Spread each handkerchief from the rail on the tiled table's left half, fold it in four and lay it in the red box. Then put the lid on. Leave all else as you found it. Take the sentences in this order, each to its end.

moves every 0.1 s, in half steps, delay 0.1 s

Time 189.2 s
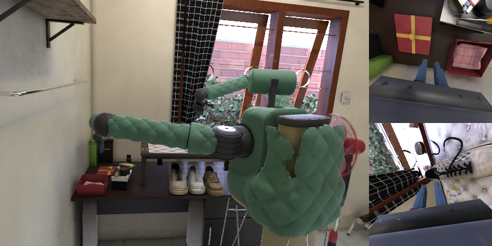C510 R531565693498571571501571429019e646493698 L373631667500599510502510401018e419555543

hold
hold
hold
hold
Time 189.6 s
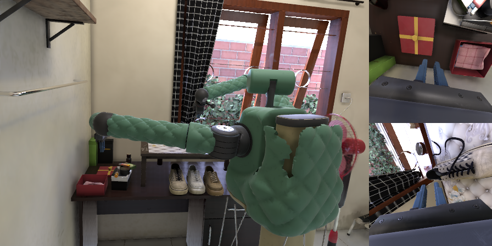C510 R531564693499570571501571430019e647493698 L373630669500599511501511401018e418555545

hold
hold
hold
hold
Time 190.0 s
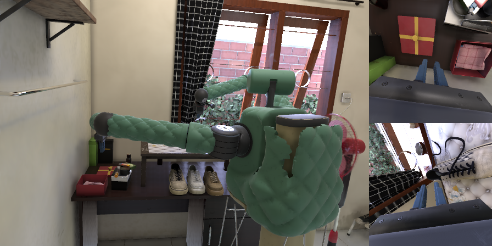C510 R531565694499571571501571429019e646494698 L373631669500599510501510401018e418556546

hold
hold
L505504507500498500532
L508512518497496500500
